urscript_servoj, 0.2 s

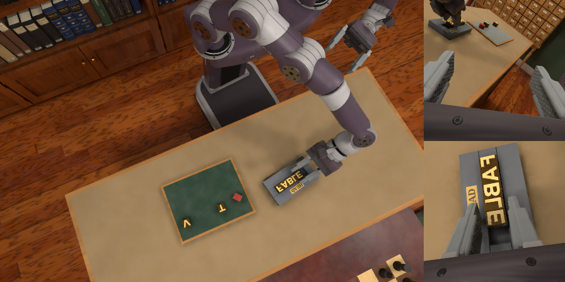R joints -23 49 47 30 136 -76 129, 549 -141 47, 7 -70 -71, -100 -8 -2, 35. L joints 46 -4 85 91 -115 -89 -153, 300 144 152, 36 -93 -8, -87 -36 33, 94. Torso joints 660. Base. Camera 546 -451 959, -24 12 -96, 48 88 -1
servoj([-0.4063, 0.8534, 0.8225, 0.5151, 2.3811, -1.3287, 2.2429]) # right
rq_move(161) # right
servoj([0.7978, -0.0747, 1.4791, 1.5821, -2.0080, -1.5547, -2.6689]) # left
rq_move(0) # left
set_torso([0.660])
set_base([0.000, 0.000, 0.0000])

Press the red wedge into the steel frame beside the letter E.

servoj([-0.3972, 0.7778, 0.8562, 0.5538, 2.3700, -1.3170, 2.2239]) # right
rq_move(151) # right
set_base([0.000, 0.000, 0.0001])
